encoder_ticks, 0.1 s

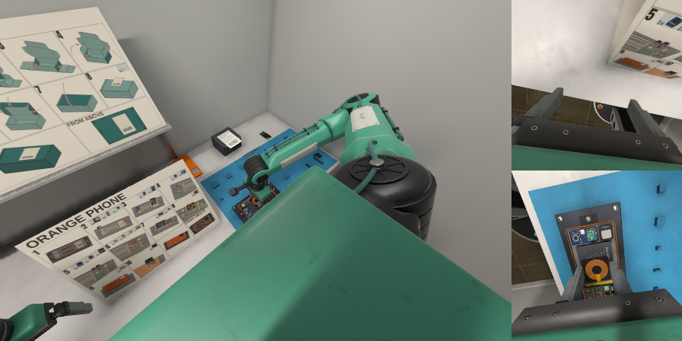R joints 59 65 -98 132 56 -74 -15, 350 -270 44, 0 0 -100, 100 -3 0, 43. L joints 21 71 -35 137 69 -94 56, 365 333 154, 0 0 -100, 2 -100 0, 110. Torso joints 708. Base. Head -42 53. Camera 109 -49 688, 44 -40 -80, -67 -75 0
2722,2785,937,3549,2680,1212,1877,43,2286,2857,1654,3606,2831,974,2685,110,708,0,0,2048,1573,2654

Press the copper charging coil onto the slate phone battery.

2722,2783,938,3548,2680,1211,1878,33,2286,2858,1654,3606,2831,974,2685,110,708,0,0,2048,1573,2654
